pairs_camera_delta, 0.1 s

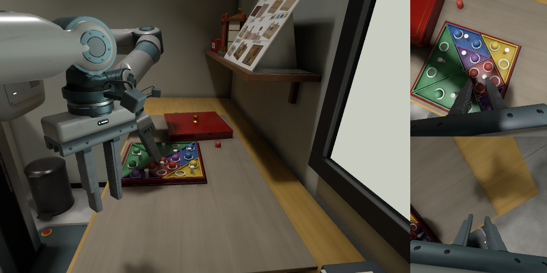R -180 111 422, -4 92 40, -55 31 -77, 31. L -169 61 771, 24 79 56, 59 34 -73, 36. Base. Camera 1247, 4 -92 -40

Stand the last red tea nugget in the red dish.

R: position x=+0 y=+0 z=+0 | L: position x=+41 y=-25 z=+31 rotation rx=-0.3 ry=-0.4 rz=+0.9 grip=-1 | base forward=+0 left=+0 turn_left=+0.0
